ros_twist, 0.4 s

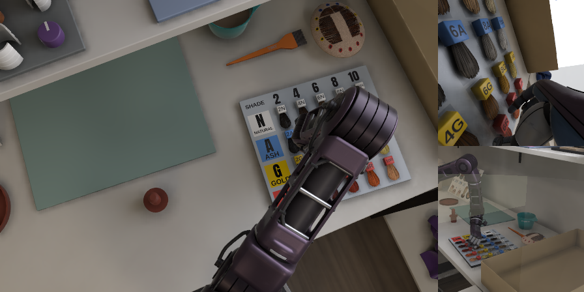R 3 -507 35, -41 32 -85, -62 -79 1, 24, tips 13 13 104, 13 64 106, 6 35 56, -8 33 50, -18 32 45. Base. Camera 126 -166 1130, 14 -19 -97, -81 -59 0

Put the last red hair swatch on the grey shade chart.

twist: {linear: {x: 0.004, y: 0.031, z: 0.146}, angular: {x: 0.02, y: 0.01, z: 0.00}}
gripper: {position: 0.024}
thumb: {thumb_x: 0.000, thumb_y: 0.002, thumb_z: 0.000}
index: {index_x: 0.000, index_y: 0.000, index_z: 0.000}
middle: {middle_x: 0.000, middle_y: 0.002, middle_z: 0.008}
ring: {ring_x: 0.000, ring_y: -0.001, ring_z: 0.004}
little: {little_x: 0.000, little_y: 0.000, little_z: 0.000}
cmd_vel: {linear: {x: 0.000, y: 0.000}, angular: {z: 0.000}}
